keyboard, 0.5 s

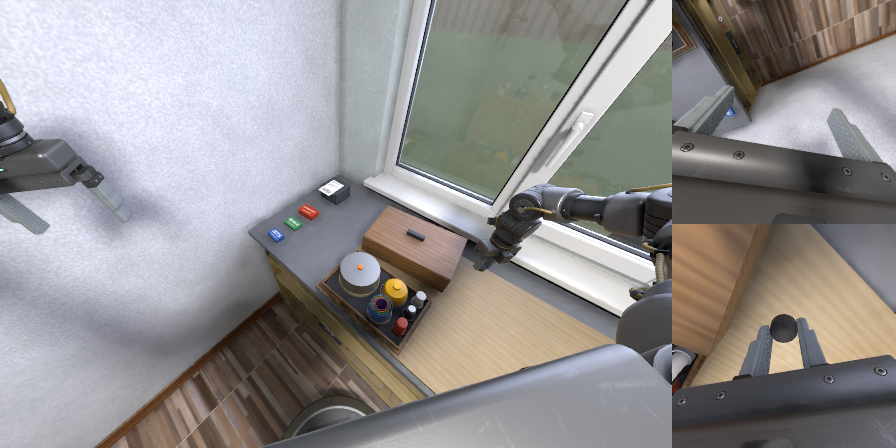R 501 650 429, 0 100 0, 99 0 13, 30. L -413 256 257, 0 100 0, -98 0 -22, 110. Base. Camera 777, 0 72 69, 100 0 0

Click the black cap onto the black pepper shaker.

R> a106 r6 s54 e5 x29
